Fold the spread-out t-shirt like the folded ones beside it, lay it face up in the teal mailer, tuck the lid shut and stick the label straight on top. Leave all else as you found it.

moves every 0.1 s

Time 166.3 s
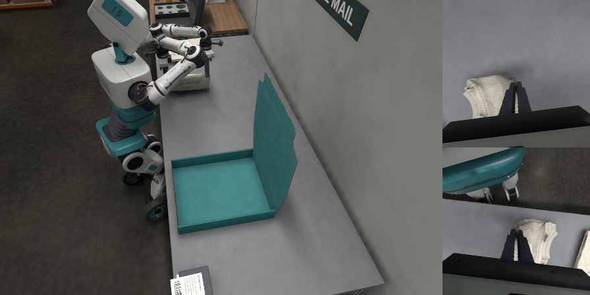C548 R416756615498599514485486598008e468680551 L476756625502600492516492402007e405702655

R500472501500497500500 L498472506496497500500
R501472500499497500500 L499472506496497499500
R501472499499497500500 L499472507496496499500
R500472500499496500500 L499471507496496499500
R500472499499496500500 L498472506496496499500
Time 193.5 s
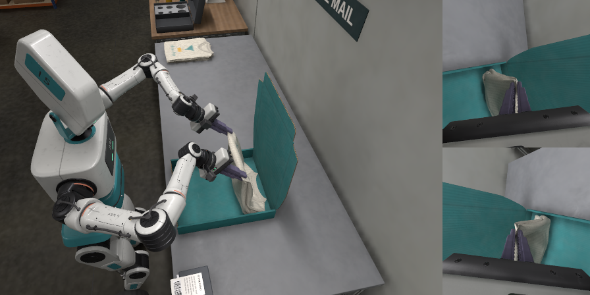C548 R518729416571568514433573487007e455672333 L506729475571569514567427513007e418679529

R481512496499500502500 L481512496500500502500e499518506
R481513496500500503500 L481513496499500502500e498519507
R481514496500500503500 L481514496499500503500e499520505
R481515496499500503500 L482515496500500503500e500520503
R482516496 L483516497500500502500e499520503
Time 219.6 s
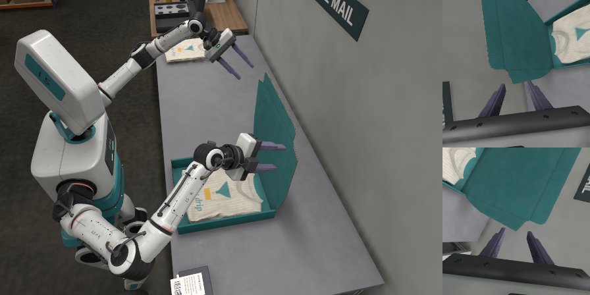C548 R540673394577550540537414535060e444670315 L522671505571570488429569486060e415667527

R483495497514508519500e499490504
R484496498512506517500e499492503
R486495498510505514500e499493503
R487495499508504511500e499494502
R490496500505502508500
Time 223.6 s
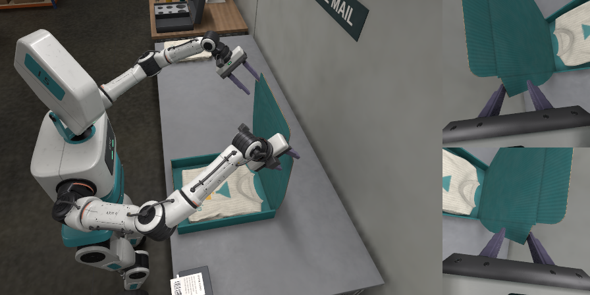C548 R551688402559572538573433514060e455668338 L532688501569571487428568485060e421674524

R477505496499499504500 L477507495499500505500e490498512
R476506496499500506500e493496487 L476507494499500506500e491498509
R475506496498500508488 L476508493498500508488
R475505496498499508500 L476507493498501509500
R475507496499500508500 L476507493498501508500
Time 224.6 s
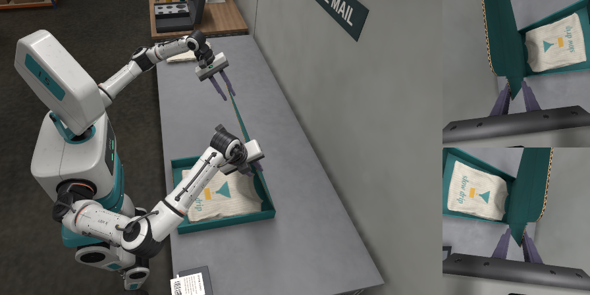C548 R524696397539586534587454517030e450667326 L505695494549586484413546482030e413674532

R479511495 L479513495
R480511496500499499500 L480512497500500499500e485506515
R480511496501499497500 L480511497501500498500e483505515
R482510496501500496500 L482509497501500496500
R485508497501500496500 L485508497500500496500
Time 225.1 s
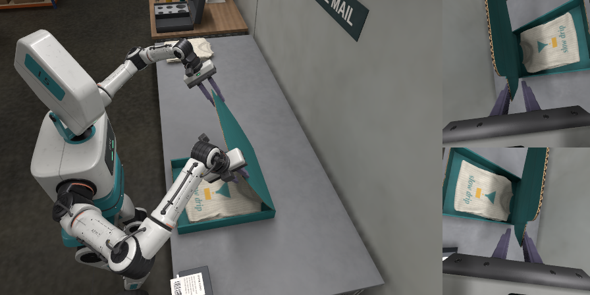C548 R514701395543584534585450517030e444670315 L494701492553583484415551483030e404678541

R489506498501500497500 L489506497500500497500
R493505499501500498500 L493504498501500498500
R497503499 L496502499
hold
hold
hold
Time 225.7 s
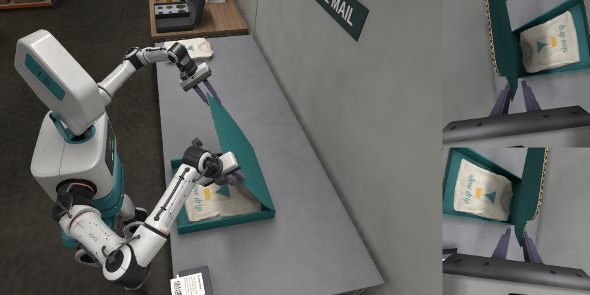C548 R511703394545582535583447516030e442672311 L492703492555582485417553483030e401680544

L501500500
R501500501 L502500501 B499500500
R503500501 L503500501 B498500500
R504500501 L504500501500500499500 B496500500
R506500501 L505500501 B494500500
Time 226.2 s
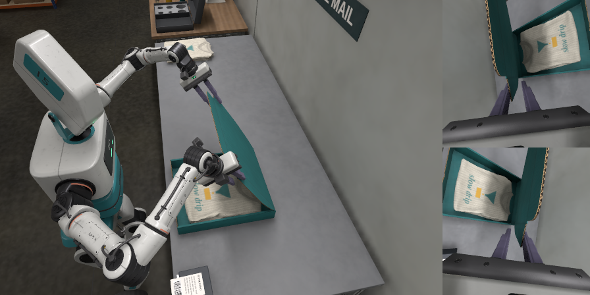C548 R511703395545582535583447516030e441672312 L492703492556582485417553483030e400680543

R507500501 L507500501 B492500500
R508500502 L509500502 B491500500
R510499502 L510500502 B489500500
R512499503 L511500502 B488500500
R512500503500500499500 L512500503 B487500500
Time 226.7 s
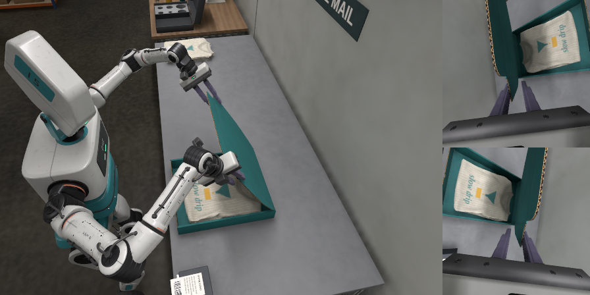C548 R511703395545582535583447516030e439672314 L492703492555582485417553483030e398680540

R513500503 L513500503 B487500500
R514500502 L514500503500500500500 B486500500
R515500503 L515500503 B485500500
R516500503e505496510 L515500503 B484500500
R516500503 L516499503 B484500500
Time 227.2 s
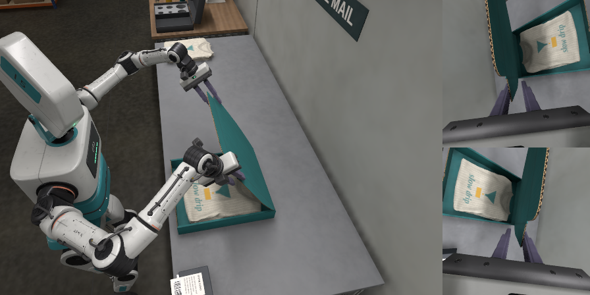C548 R511703395545582535583447517030e434671317 L492703492555582485417553483030e395680535

R515499503 L516500503 B484500500
R515500503 L515500503e507496493 B484500500
R515500503 L515500504 B484500500
R515500504 L514499503 B485500500
R514500503 L514500503 B486500500
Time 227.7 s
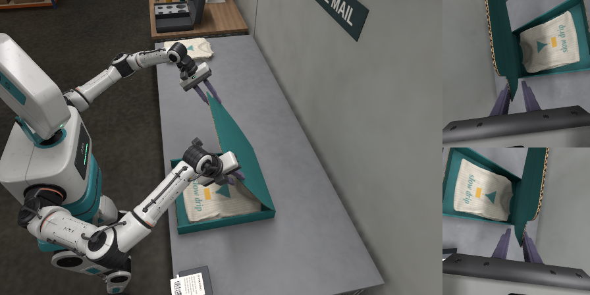C548 R511703395545582535583447517030e429671322 L492703492555582485417553483030e391679528

R513500502 L513500503 B487500500
R512500502 L512500503 B488500500
R511500503 L511499502 B489500500
R510500503 L510500502 B490500500
R508500502 L508500502 B491500500
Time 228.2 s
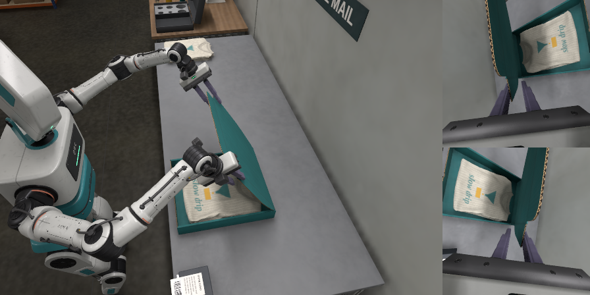C548 R511703395545582535583447516030e425671326 L492703492555582485417553483030e389678523

R507500501 L507500502 B493500500
R505500501 L505500501 B495500500
R503500500 L504500501 B496500500
R502500500
hold
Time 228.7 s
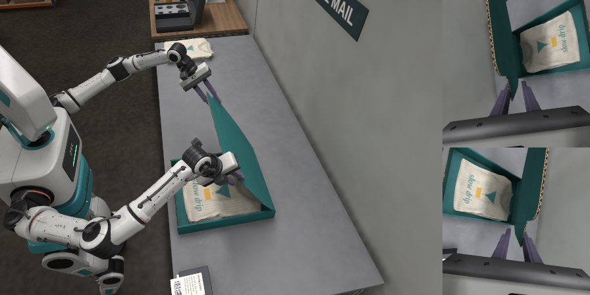C548 R511703394545582535583447516030e423672328 L492703492555582485417553483030e388678520

hold
hold
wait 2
R500499499500500500496 L500499501500500500496
R500498499 L500498502
R500497498500500500496 L499497502500500500496
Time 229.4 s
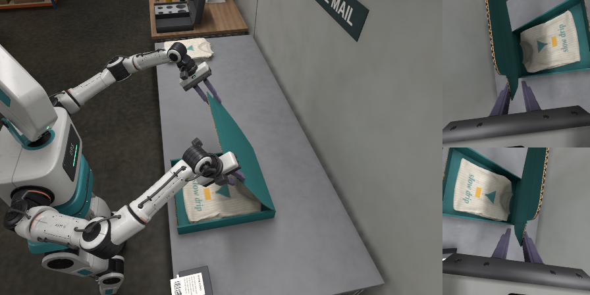C548 R511703394545582535583447516030e424672328 L492703492555582485417553483030e388678520

R500496498 L499497502
R500496498500500501496 L499497502500500501496
R500498499500500501496 L500498502
R500499499500500500496 L500499501500501500496
R500500499500500500496
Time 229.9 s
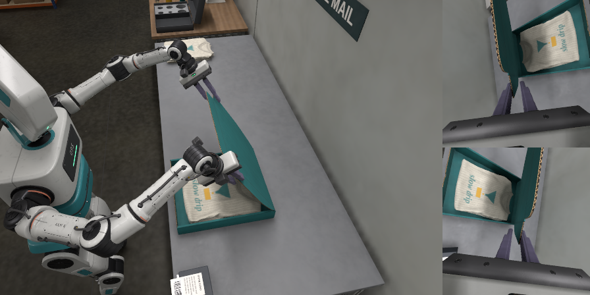C548 R511701393545582535584448517021e424671328 L492701493555582484416552484022e388677520

R500500499500500500496 L500500500500500500496
R500500500500500500496 L500500500
R500500500500500500496 L500500500500500500496
R500500500500500500496
R500500500500500500496 L500500500500500500496
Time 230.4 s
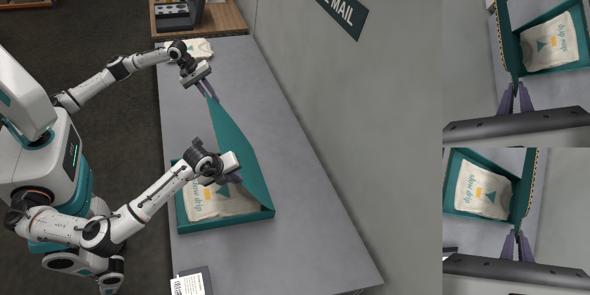C548 R511701393545582535584448516010e424671328 L492701493555582484416553484014e388677520

R500501500500500500497
L500500500500500500497
R500500500500500500497
L500500500500500500497
hold
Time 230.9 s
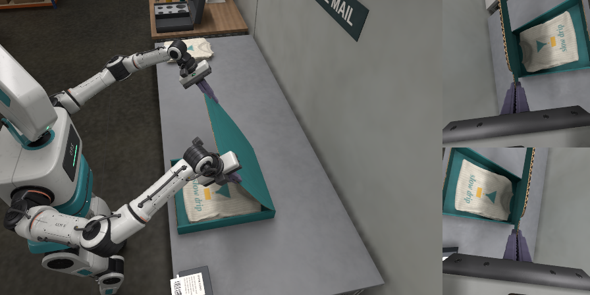C548 R511701393544582535584448516002e424671328 L491701493554582484416552484002e388677520

hold
hold
R500498500500500500505
L500500500500500499505
L500500500
hold
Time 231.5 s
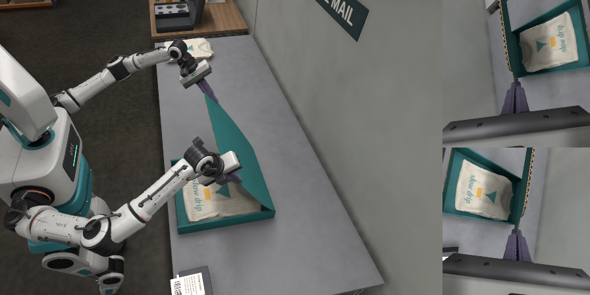C548 R511701393544583535584448517002e424671329 L491701493554583484416552483002e388677519

hold
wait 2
R499500500502502500500 L499500500499498499500
R498500500503505500500 L499501500497495499500
R497501500505508500500 L498501499495492498500
R497501500507511501500 L497502499494489498500
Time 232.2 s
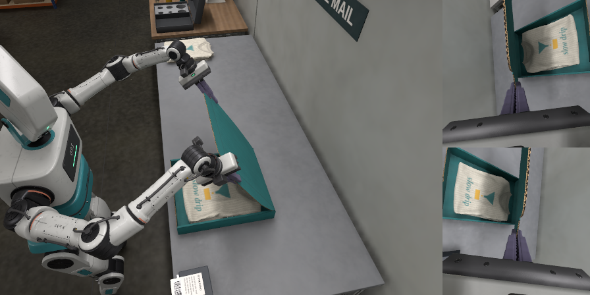C548 R510702393546581535585448509002e423671326 L491702493556581484418552475002e387678521

R497501500508513501500 L497502498492487498500
R496501500509515501500 L497502498491485498500
R496501501510516502500 L496502497491484498500
R496501501510516502500 L496502497491484498500
R496501502510516502500e494498490 L497503497490484498500
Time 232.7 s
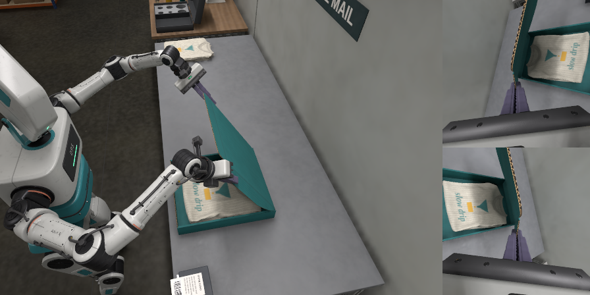C548 R508703393553577535585452478002e421673320 L489703492562577488430548447002e383681526

R496501502510517501500 L497503497490484498500
R496501502510517501500 L497502496490484497500
R496501502510516502500 L498502496491484498500e495500504
R496501503510516502500 L498502495491484498500
R496501503510517502500 L498502495491484498500
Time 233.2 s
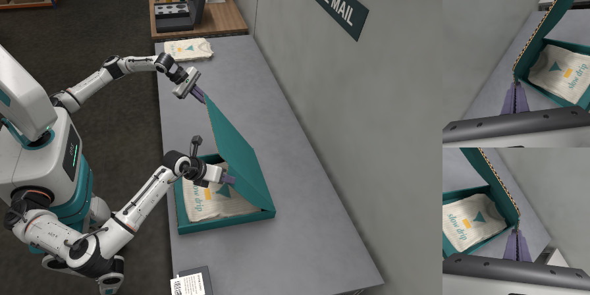C548 R506704394560573531575462446002e419672317 L487704490568573494452538421002e380682529

R496500504510516502500 L498502495490484498500
R497500504509516502500 L498502495490484498500
R497500504510516502500 L499502495491484498500
R497501504510516502500 L499501494491485498500
R497500504510516502500e501494506 L499501494491484498500
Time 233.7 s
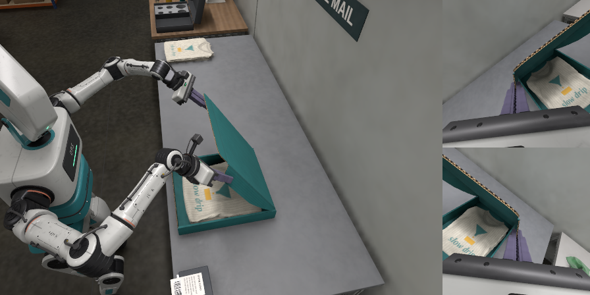C548 R504705396566570525556476420002e419672318 L486705488571570502479524405002e381683529

R498500505509516502500 L499501494491484498500
R498499505509516501500 L500501495491485498500
R498500505509516501500 L500501494491485498500e506498494
R498500505510516501500 L500500494491484498500e506496493
R498500505510516502500 L501500494491484498500
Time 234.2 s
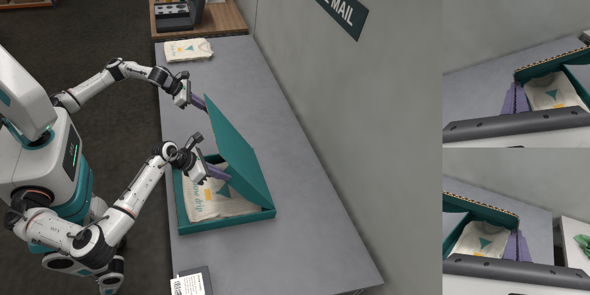C548 R503705399570569517530494405002e420670322 L486705485571569511508506401002e384682526

R499499505509516502500 L501500495491484498500
R499499505509515501500 L501500495491485498500
R499499505508514501500 L501500495492486498500
R500499504507512501500 L502500496493487498500
R500499503506509501500 L501500497495491498500
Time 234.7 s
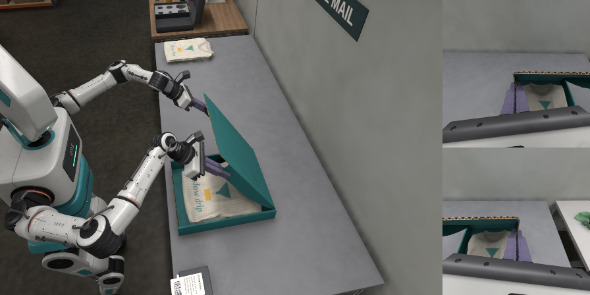C548 R503705401571569509503510401002e423669328 L487705483569569519535490407002e389682520

R500499502504507500500 L501500498497494499500
L501500498498496499500
R500499501
hold
hold
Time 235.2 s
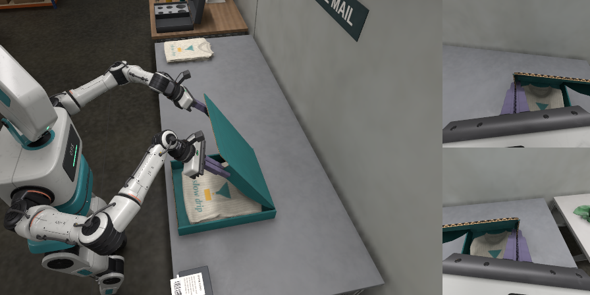C548 R503705402571570507497513401002e423669329 L487705482569570520540487409002e390682519

R500499502502503500500 L500500499499497499500
R500499503504506500500 L501500498497494499500
R500499503506510501500e501495509 L502500497494490498500
R500498504507513501500 L503500496493487498500
R500498505508514501500 L503499496492486498500
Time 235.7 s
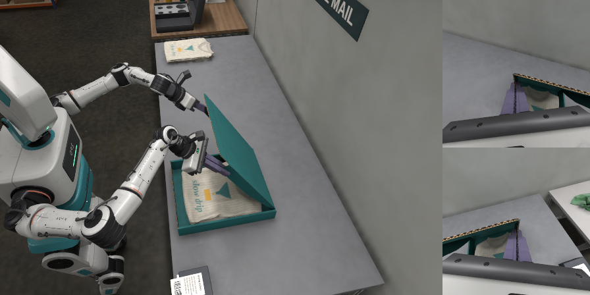C548 R503705403571571503481523404002e424668333 L488705481566571525554478419002e392682516

R500498505508514501500 L503499496492486498500
R501498505508514501500 L503499497492486497500
R501498505508514501500 L503499497492486497500e507497488
R501498504509514501500 L504499497492486498500
R501498504508514501500 L504499497492486498500
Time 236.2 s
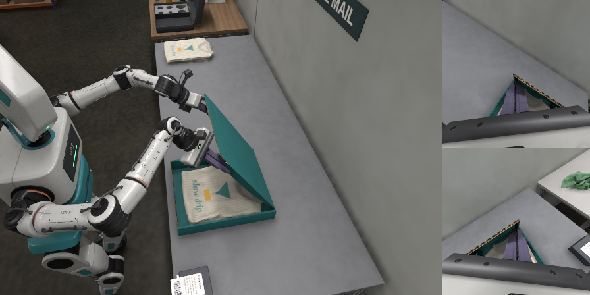C548 R504704406568573495456536417002e426668341 L489704479561573530572465440002e397680509

R501498503507511501500 L503499498494489498500
R501498503504508500500 L502500499496492498500
R500498502502504500500
L501501500499498499500
hold
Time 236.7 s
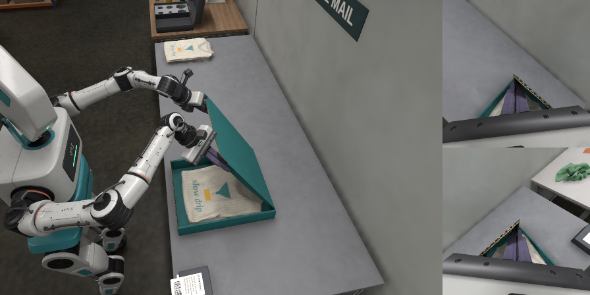C548 R504704406567574493448539424002e426668345 L490704479559574532577460449002e398680505

hold
hold
R500500499499498499500 L500501500502502500500
R499500498497495499500 L499501500504505500514
R499500498495491498500 L498502501506509500500
R498500497493489498500 L497502503507512501528
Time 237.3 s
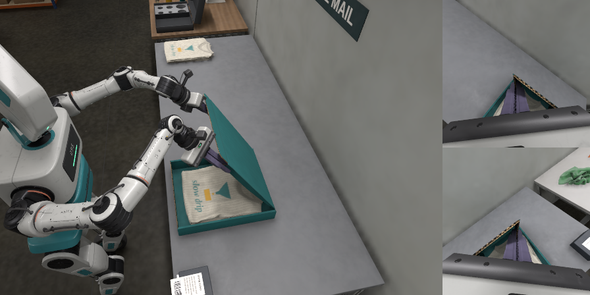C548 R504704406568573495455536418002e426668342 L489704479561573530572464441002e397681508

R498500497492488498500e497498488 L497502503508513501500
R498501497492487498500 L498501502508513501516
R498501497492487497500 L498501503508513501500
R499501497493487497500 L498501504507512501500e492499512
R500500497493487497500 L498501504507512502500e491497512
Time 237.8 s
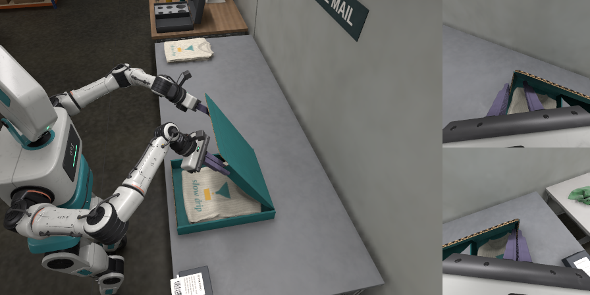C548 R503705404570571502479524405002e425668335 L488705481567570525556476421038e393682515

R500500496493488497500 L498500503508513502500
R500500496493488497500 L498500503508513502500
R500500496493488497500 L498500504507513501500
R500500497494490498500 L498500503506510501500
R500499498496493498500 L498500502504506501500
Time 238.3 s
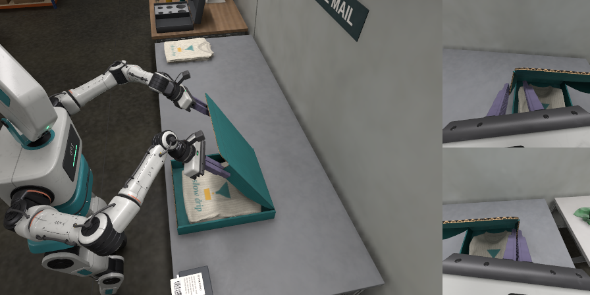C548 R503705402571570509502511401002e423669329 L487705483570569519536489407038e389682520

L500500500502503501500
hold
hold
hold
L500500501500500500496
R500500500500500499500
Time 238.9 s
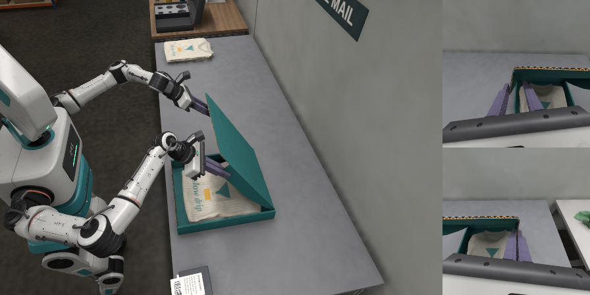C548 R503705401571570509505509400002e423669328 L487705483570569519534491406038e389682521

L499500500500501500496
hold
R500500500500499499500 L500499500500500500496
L500499500500500500500
L500500500500501500496
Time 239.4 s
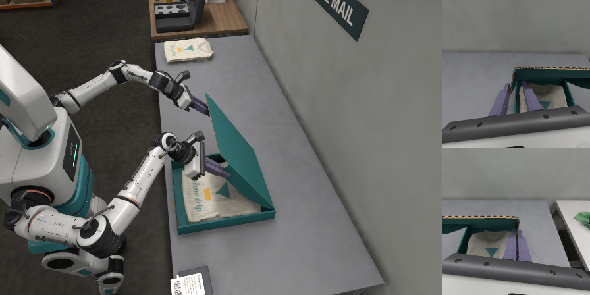C548 R503705401571570510506508400002e423669328 L487705483570569518533491406031e388682521

L500500500500501500496
hold
R500499500500499499500 L500500500501500500496
hold
L500499499500500500496
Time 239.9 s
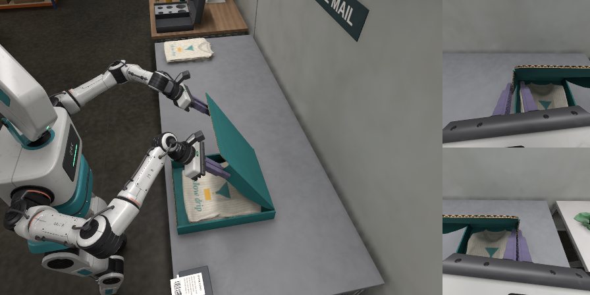C548 R503705401571570510506508400002e423669327 L487706483570569518532492406023e388682521

hold
L500499500500500500496
R500500501
L500500500500500500496
hold
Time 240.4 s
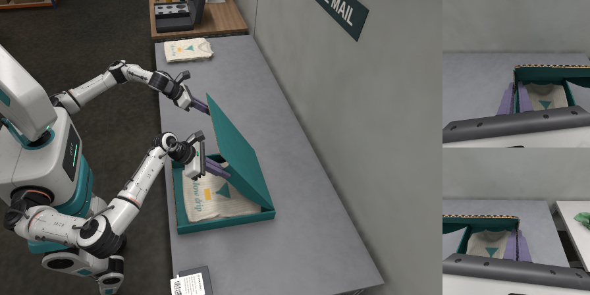C548 R503705401571570510506508400002e423669327 L487705483570569518532492406012e388682521

L500500499500500500497
hold
L500500500500500500497
L500500500
R498502500501500498500 L498502501500500499497
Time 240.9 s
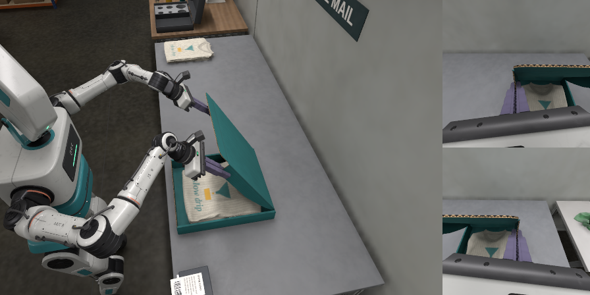C548 R503705401571570510506508400002e423669328 L487705483570569518532492405003e388682521

R494504499501500497500 L495504500500500498500
R491507498501499495500e495501488 L491507499501500496500
R488509497501499494500 L487509498502500495505
R486512496501499493500 L485512497502500494500
R484515495502500493500 L483515497502500494500
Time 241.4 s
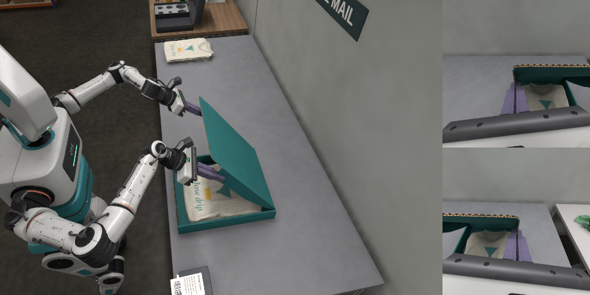C548 R497710400577563511508508401002e421671322 L481710482576562518530491405002e384686526

R483517495502500493500 L483517497502500494500
R483517496502500493500 L483517497502500494500e490508510
R483517497502500493500 L483518498501499493500
R484518496502500493500 L484518498501499493500
R485519496502500493500 L485519498501500494500
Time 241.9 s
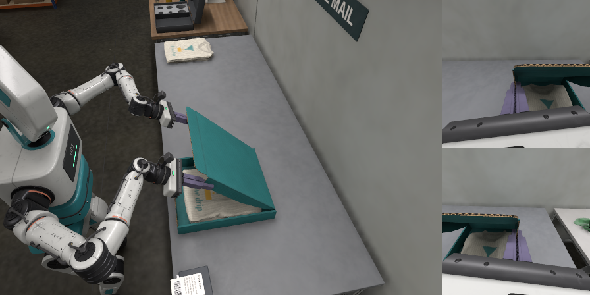C548 R488719398585550513510509401002e420678315 L472720480584550520528490405002e379693532

R485519496502500493500 L485519498502500494500
R486519497502500493500e501512497 L485519498501499494500
R486520497502500493500 L486520498501499494500
R487521497502500494500 L487521498501499494500
R487521497502500494500 L488521498501499494500
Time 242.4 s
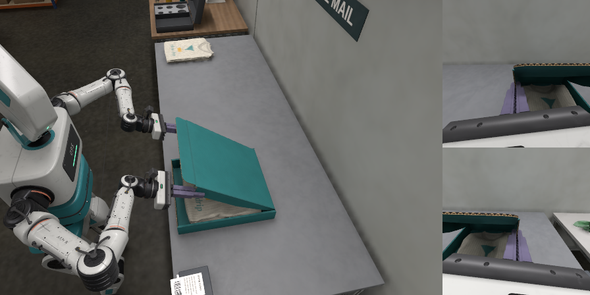C548 R480730397592537514511510401002e421687314 L464731479591537521527489404002e375703534

R488522497502500494500 L489521498501500494500e496515501
R489522497502500494500 L489522499501500494500e496515500
R489522498502500494500 L490522499501499494500e498517498
R490523498502500495500 L490522499501499494500
R491522498502500495500e503517506 L492520499501499495500
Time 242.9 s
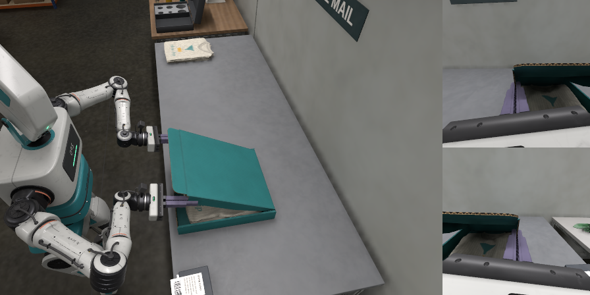C548 R474742395596522515513511401002e423699317 L458742478595522522525488404002e373713534

R493519498502500496500 L493518499501500496500
R495515499501500498500 L495514500500500497500
R496511499501500499500 L497510499500499498500
R497507499 L498505499
hold
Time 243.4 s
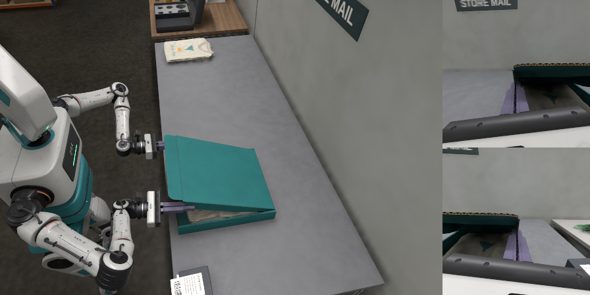C548 R471748395598514515513512402002e424705320 L455749477596515522524487404002e372719532

R499502500500499502500
hold
hold
R498505499501499501500 L500504500500500500500
R497509499501499500500e496512497 L498507500500500499500
R496513499501499498500e495518496 L497511500501500498500
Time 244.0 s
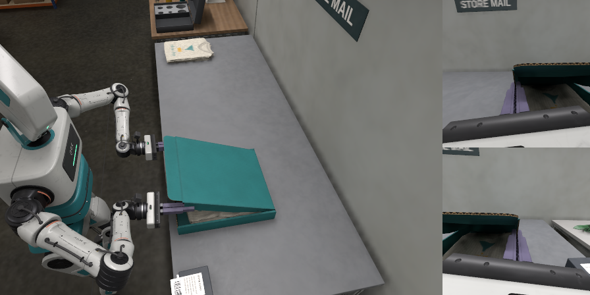C548 R471750395598513515514512402002e423708320 L454751477597513522524488404002e372721532

R496516499501499498500e493521494 L497514500501500497500
R496517499501499497500e491524495 L496516500500500497500
R496517499501499497500e490524495 L496515500500499497500
R496517499501499497500e490523496 L497515500500499497500
R496517499501499497500e492519499 L497516500500500497500
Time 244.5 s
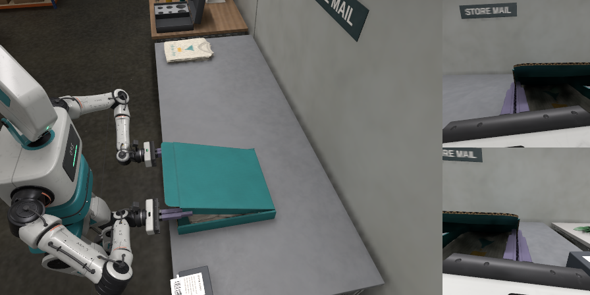C548 R469758394599503516515512402002e419721319 L452759476597503522522488403002e372727529

R497517500502499497500e492518500 L497516500501500497500
R497517500502499498500e490519499 L498516500500500497500
R498514500501499499500e492514499 L498513500500499498500
R499510499501499500500 L499508500500499499500
R499506500 L500504500
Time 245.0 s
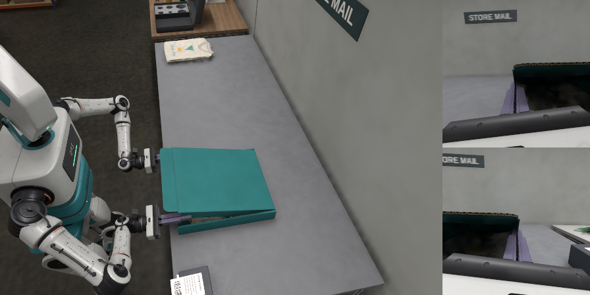C548 R467765394599495516516512402002e415730320 L451766476597495522522488403002e371733526

hold
R500503500500499502500
hold
L500501500499500502522
L500501501500500502500
L501500501501500502500
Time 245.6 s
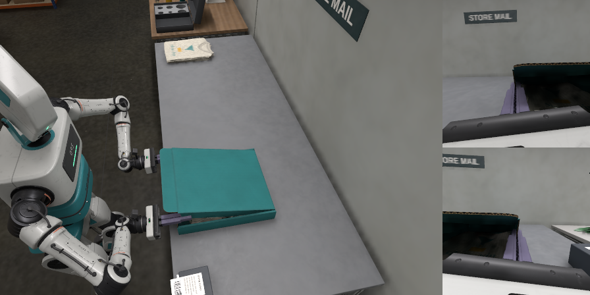C548 R467766394599495516516512402002e415731321 L451766476597495522521488403002e371733526

L501500501501500502500
L500501501501500502500
L500501501501500502500
L500501501501500502500
hold
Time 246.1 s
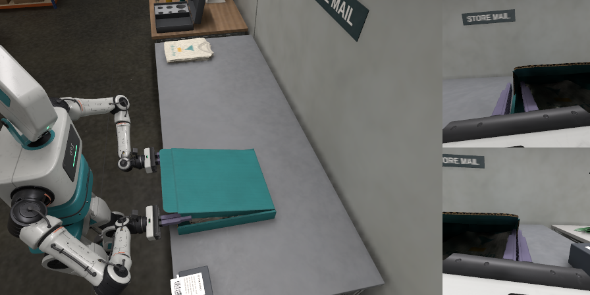C548 R467766394599495516516512402002e415731320 L451766477598496522521491403024e371732526

hold
hold
hold
hold
L494500498501500500500e501499500
L487500497e499500501
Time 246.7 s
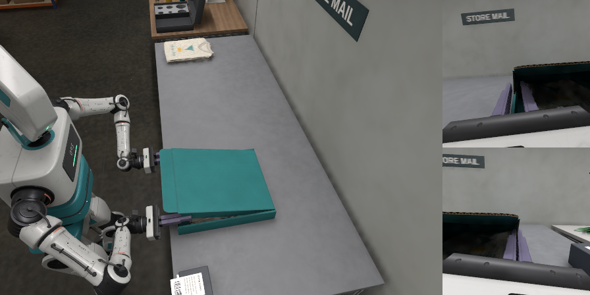C548 R467766394599495516516512402002e415731321 L449766476598497521521492403024e371732526

L480501496501500500500
L477502496502501500506
L481500497505502500500e488505505
L487499501508503499500e484503509
L491499509512506498500e480495516
